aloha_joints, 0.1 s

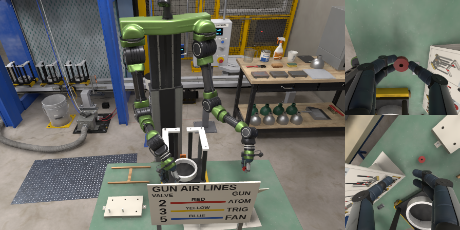R joints -5 12 90 27 -56 134, 650 -136 207, 27 0 -96, -72 -66 -20, 43, tips 0 -30 145, 12 30 147, -12 30 146. L joints 19 13 80 26 -61 137, 587 350 128, 0 0 -100, 95 -30 0, 23, tips 0 20 144, 12 -20 146, -12 -21 146. Torso joints 748. Base. Camera 1478 -298 1221, -81 18 -56, 22 97 -2
[0.331, 0.219, 1.403, 0.450, -1.069, 2.399, 0.18, 0.000, 0.020, 0.144, 0.012, -0.020, 0.146, -0.012, -0.021, 0.146, -0.082, 0.212, 1.577, 0.464, -0.985, 2.333, 0.34, 0.000, -0.030, 0.145, 0.012, 0.030, 0.147, -0.012, 0.030, 0.146, 0.748, 0.000, 0.000, 0.000]

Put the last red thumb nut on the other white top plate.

[0.332, 0.219, 1.401, 0.451, -1.068, 2.398, 0.06, 0.000, 0.006, 0.139, 0.012, -0.007, 0.142, -0.012, -0.008, 0.142, -0.019, 0.255, 1.372, 0.471, -0.905, 2.392, 0.34, 0.000, -0.031, 0.145, 0.012, 0.029, 0.147, -0.012, 0.030, 0.146, 0.748, 0.000, 0.000, 0.000]
